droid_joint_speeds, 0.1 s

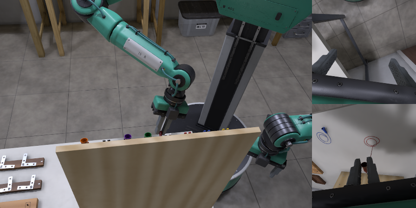R joints 63 37 -103 115 31 -78 57, 497 -138 143, 42 -7 -90, -50 81 -30, 13. L joints 26 36 -51 110 43 -97 53, 464 188 126, 0 0 -100, 0 100 0, 110. Torso joints 797. Base. Camera 1002 31 923, -59 -23 -77, -44 90 7

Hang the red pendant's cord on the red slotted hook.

[0.55, -0.03, -0.39, 0.32, -0.27, -0.06, -1.19, 0.92, -0.02, 0.00, -0.01, -0.03, -0.02, 0.04, -0.01, 0.00, 0.018, 0.000, 0.000, 0.00]
